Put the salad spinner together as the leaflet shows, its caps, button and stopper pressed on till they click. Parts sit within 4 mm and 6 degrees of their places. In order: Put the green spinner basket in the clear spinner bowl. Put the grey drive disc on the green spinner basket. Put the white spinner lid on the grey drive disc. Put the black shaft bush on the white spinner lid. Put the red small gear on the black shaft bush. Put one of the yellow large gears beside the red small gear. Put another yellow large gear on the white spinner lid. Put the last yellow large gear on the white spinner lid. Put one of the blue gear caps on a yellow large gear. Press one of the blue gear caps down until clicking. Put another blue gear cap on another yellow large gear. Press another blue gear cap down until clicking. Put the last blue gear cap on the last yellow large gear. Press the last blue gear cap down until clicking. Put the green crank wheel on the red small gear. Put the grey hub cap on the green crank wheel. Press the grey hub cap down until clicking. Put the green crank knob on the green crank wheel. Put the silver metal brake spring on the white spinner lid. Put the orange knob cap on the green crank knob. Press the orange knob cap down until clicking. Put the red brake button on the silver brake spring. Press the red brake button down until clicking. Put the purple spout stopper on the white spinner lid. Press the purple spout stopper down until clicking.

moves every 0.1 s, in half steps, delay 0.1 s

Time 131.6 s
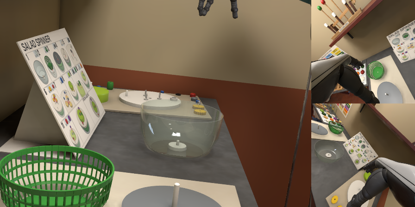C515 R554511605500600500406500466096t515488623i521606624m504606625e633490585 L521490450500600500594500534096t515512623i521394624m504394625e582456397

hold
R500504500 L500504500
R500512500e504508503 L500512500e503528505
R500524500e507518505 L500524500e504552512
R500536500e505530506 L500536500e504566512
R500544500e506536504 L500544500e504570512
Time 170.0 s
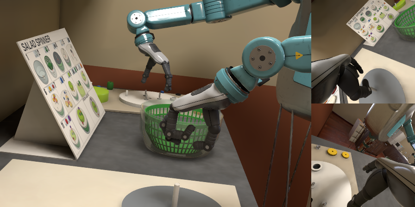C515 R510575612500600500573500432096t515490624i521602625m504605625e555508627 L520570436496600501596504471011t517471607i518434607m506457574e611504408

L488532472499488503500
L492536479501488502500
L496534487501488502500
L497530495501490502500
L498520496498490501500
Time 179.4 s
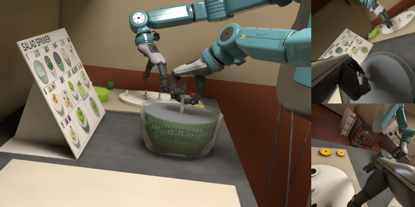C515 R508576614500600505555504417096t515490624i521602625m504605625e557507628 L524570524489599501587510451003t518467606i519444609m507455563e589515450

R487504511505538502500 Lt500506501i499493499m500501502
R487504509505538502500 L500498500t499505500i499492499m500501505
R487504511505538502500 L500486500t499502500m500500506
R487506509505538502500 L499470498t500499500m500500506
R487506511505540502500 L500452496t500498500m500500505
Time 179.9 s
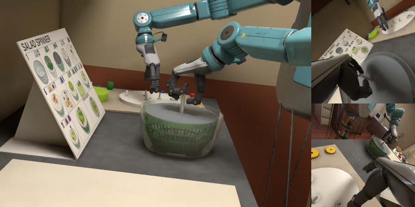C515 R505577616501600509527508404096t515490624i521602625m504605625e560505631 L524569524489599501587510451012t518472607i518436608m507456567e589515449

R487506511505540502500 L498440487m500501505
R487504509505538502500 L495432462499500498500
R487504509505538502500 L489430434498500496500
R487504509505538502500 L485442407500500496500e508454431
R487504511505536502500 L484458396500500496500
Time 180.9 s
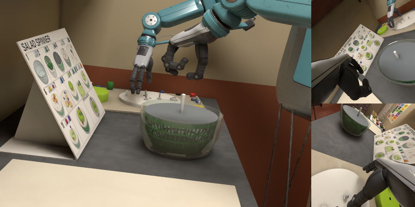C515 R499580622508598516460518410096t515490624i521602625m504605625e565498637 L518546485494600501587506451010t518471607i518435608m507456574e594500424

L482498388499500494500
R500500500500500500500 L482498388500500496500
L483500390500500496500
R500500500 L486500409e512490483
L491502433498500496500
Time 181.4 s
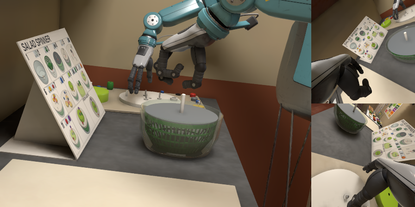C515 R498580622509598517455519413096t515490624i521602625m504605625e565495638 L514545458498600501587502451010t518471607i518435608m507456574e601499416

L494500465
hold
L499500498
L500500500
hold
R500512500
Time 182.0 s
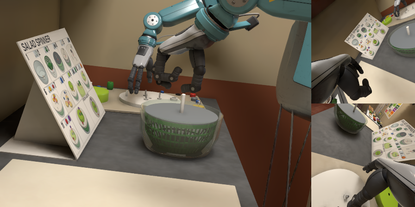C515 R498580622509598517455519413096t515490624i521602625m504605625e565496638 L513546449500600500587500451010t518471607i518435608m507456574e601497414

R499534503
R500550500e496542487
R500550500e495540485
R500540500
R502530499
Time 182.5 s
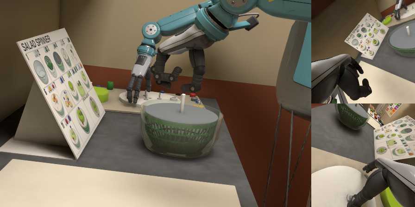C515 R498589622509598516455519413096t515490624i521602625m504605625e564503635 L513546449500600500587500451010t518471607i518435608m507456574e601497414

R500518500
hold
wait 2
Rt500507501i500496500m500495500
Ri500491500m500489500
Rt500506500i500491499m500488500 L500500500
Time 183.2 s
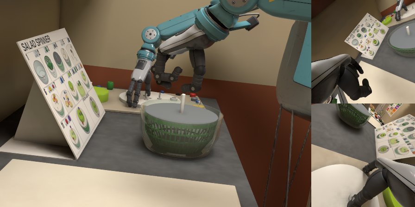C515 R498592622508598516455518413096t515490624i521602625m504604625e564507634 L513546449500600500587500451010t518471607i518435608m507456574e601497414

Rt500499500m500495500
Rt500503501i500504500
Rt500511502i500501501m500499500
Rt501518502i500496502m500497500
Rt501517501i500492501m500495500
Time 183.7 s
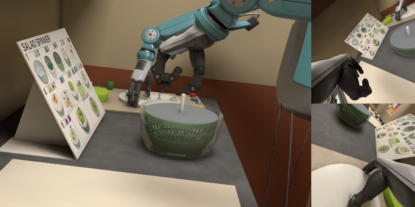C515 R498593622509598516455519413085t515496625i521597626m504595625e564507634 L513545449500600500587500451010t518471607i518435608m507456574e601497414

Rt500514501i500492501m500492500
R500502500i500491501m500491500
hold
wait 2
Re510518497
Re515532495
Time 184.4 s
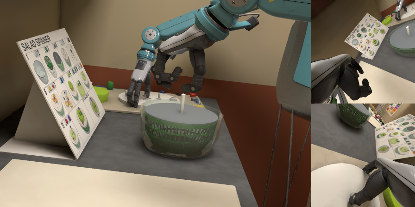C515 R498593622508598516455518413081t516500625i521595626m504596625e564507634 L513546449500600500587500451010t518471607i518435608m507456574e601497414

Re519536493
Re515540490
Re515542486
Re513544482
Re511544477
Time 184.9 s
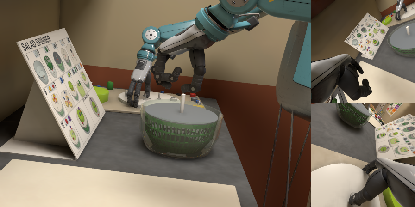C515 R498593622508598516455518413081t516500625i521595626m504596625e568517632 L513546449500600500587500451010t518471607i518435608m507456574e601497414

Re509544473
Re505542470
Re503538470
hold
Rt498513501
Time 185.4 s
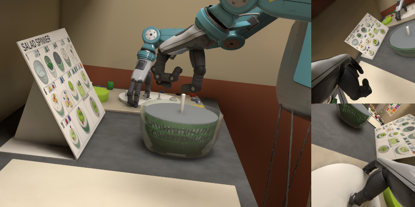C515 R499593622509598516455518413081t515500625i521595626m504596625e570527625 L513545449500600500587500451010t518471607i518435608m507456574e601497414

hold
hold
R498492501502500499500
R499482498
R501468493
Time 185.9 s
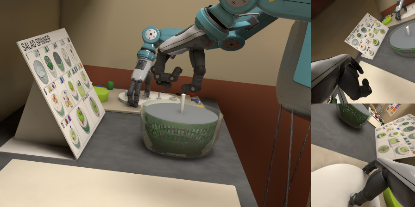C515 R498592622509598516455519413081t514500625i521595626m504596625e570528624 L513546449500600500587500451010t518471607i518435608m507456574e601497414

R503458483
R505448462t501513501
R509442442e519504506
R512444427500498500500e515506504
R514452421500496500500e509506500
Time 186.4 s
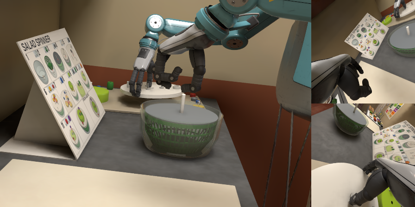C515 R500580613508598517455519413081t514500625i521595626m504595625e574527627 L513546449500600500587500451010t518471607i518435608m507456574e601497414

R515458419
R515460419
R514462417499498498500
R516464416499496498500
R516464416500496500500
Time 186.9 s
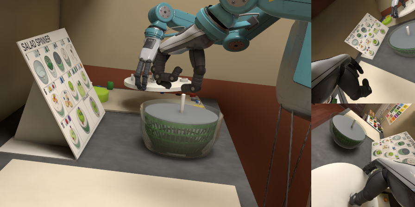C515 R503570594508598517457519412080t514500625i521595626m504595625e574529626 L513545449500600500587500451010t518471607i518435608m507456574e601497414

R515466414500496500500
R515466414
R515468414500496500500t502512501i499492501
R515470414
R515470414499496498500e466514459
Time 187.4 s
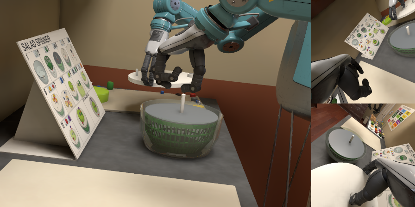C515 R508561569507598518460519410080t515500625i521595626m504595625e568530622 L513546449500600500587500451010t518471607i518435608m507456574e601497414

R515470414
R514472412500496500500
R516474411t499513501m500493500
R516474411500496500500
R517476413
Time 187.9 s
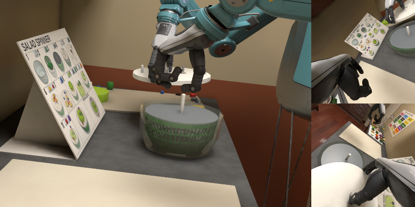C515 R511554549507598518462519409080t516500625i521595626m504595625e559533609 L513546449500600500587500451010t518471607i518435608m507456574e601497414

R516478411497498499500
R516480411497496499500
R516482411
R515488410500498500500e478506420
R516494411500498500500
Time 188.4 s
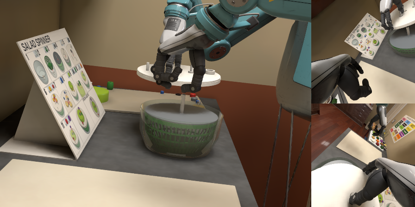C515 R516549523507598517465518408080t515500625i521595626m504595625e550534592 L513546449500600500587500451010t518471607i518435608m507456574e601497414

R516506420500496500500
R513516433
R508526458500498500500
R505526479500498500500t498513500i500492501m501492500
R502518495500498500500
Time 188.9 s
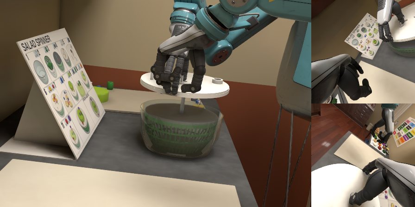C515 R519552507506598518467519407079t515500625i521594626m504595625e548535577 L513546449500600500587500451010t518471607i518435608m507456574e601497414

hold
R500500500
hold
Rt501512501
hold
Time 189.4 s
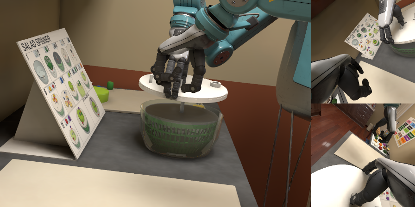C515 R519554506506598517468518407079t514501625i521594626m505595625e549536577 L513546449500600500587500451010t518471607i518435608m507456574e601497414

hold
R500502500
R501506502499502498500
R499510503496504497500
R499510503495504498500
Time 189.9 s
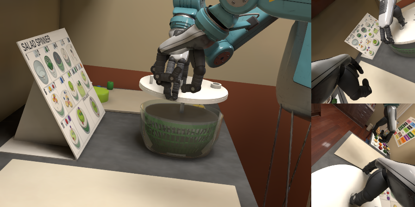C515 R519555506507598517467518407079t514501625i521594626m505595625e549537577 L513546449500600500587500451010t518471607i518435608m507456574e601497414

R500510504
R502510504497504499500
R501510502497504499500
R500512500
R500512500
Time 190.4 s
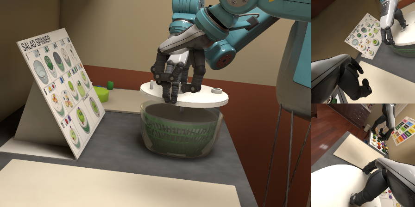C515 R519558507508599513464515408079t514501625i521594626m505595625e552539580 L513546449500600500587500451010t518471607i518435608m507456574e601497414

R500510500
R500510500t502513501m499492500
R501510502
R501512502
R500512500
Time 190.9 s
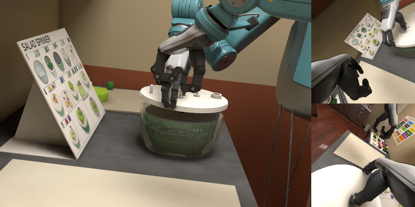C515 R519561507508599513464515408079t515501625i521594626m504595625e553539580 L513546449500600500587500451010t518471607i518435608m507456574e601497414

R502510499
R502510499
R502510499
R500510500
R500510500t499512501
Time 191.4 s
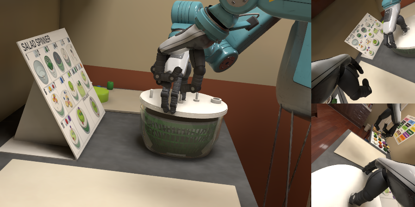C515 R520564507508599513464515408079t516501625i521594626m504595625e554540581 L513546449500600500587500451010t518471607i518435608m507456574e601497414

R500510500
R500510500
R500510500
R501512502
R501512502
